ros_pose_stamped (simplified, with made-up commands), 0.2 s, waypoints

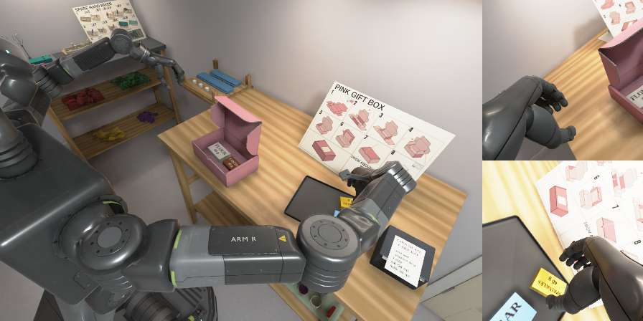R 602 -500 898, 0 0 -100, 91 42 0, 60, tips 15 9 124, 21 84 126, 4 84 125, -13 84 122, -27 87 109. L 564 253 1067, 6 -22 -97, -89 42 -15, 34, tips 15 -22 125, 21 -72 126, 4 -71 125, -13 -72 122, -28 -74 109. Base. Camera 12 -473 1530, 56 41 -72, 58 -81 0
right_pose: {position: {x: 0.6017, y: -0.4998, z: 0.8984}, orientation: {x: 0.540, y: 0.842, z: 0.000, w: 0.000}}
right_gripper: {position: 0.0605}
right_thumb: {thumb_x: 0.0155, thumb_y: 0.0088, thumb_z: 0.1245}
right_index: {index_x: 0.0210, index_y: 0.0845, index_z: 0.1256}
right_middle: {middle_x: 0.0041, middle_y: 0.0840, middle_z: 0.1253}
right_ring: {ring_x: -0.0127, ring_y: 0.0844, ring_z: 0.1216}
right_little: {little_x: -0.0273, little_y: 0.0872, little_z: 0.1093}
left_pose: {position: {x: 0.5636, y: 0.2529, z: 1.0671}, orientation: {x: 0.525, y: -0.843, z: 0.112, w: 0.034}}
left_gripper: {position: 0.0344}
left_thumb: {thumb_x: 0.0152, thumb_y: -0.0220, thumb_z: 0.1246}
left_index: {index_x: 0.0206, index_y: -0.0715, index_z: 0.1256}
left_middle: {middle_x: 0.0041, middle_y: -0.0712, middle_z: 0.1252}
left_ring: {ring_x: -0.0127, ring_y: -0.0721, ring_z: 0.1217}
left_little: {little_x: -0.0276, little_y: -0.0737, little_z: 0.1092}
base: {forward: 0.0000, left: 0.0000, turn_left: 0.000}

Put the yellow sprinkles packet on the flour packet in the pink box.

right_pose: {position: {x: 0.6015, y: -0.5011, z: 0.8919}, orientation: {x: 0.541, y: 0.841, z: -0.001, w: 0.000}}
right_gripper: {position: 0.0557}
right_thumb: {thumb_x: 0.0155, thumb_y: 0.0128, thumb_z: 0.1245}
right_index: {index_x: 0.0210, index_y: 0.0815, index_z: 0.1256}
right_middle: {middle_x: 0.0041, middle_y: 0.0810, middle_z: 0.1253}
right_ring: {ring_x: -0.0127, ring_y: 0.0814, ring_z: 0.1216}
right_little: {little_x: -0.0273, little_y: 0.0832, little_z: 0.1093}
left_pose: {position: {x: 0.5639, y: 0.2524, z: 1.0670}, orientation: {x: 0.525, y: -0.843, z: 0.114, w: 0.033}}
left_gripper: {position: 0.0334}
left_thumb: {thumb_x: 0.0154, thumb_y: -0.0224, thumb_z: 0.1238}
left_index: {index_x: 0.0207, index_y: -0.0720, index_z: 0.1249}
left_middle: {middle_x: 0.0035, middle_y: -0.0715, middle_z: 0.1254}
left_ring: {ring_x: -0.0124, ring_y: -0.0711, ring_z: 0.1216}
left_little: {little_x: -0.0277, little_y: -0.0737, little_z: 0.1092}
base: {forward: -0.0001, left: 0.0000, turn_left: -0.001}
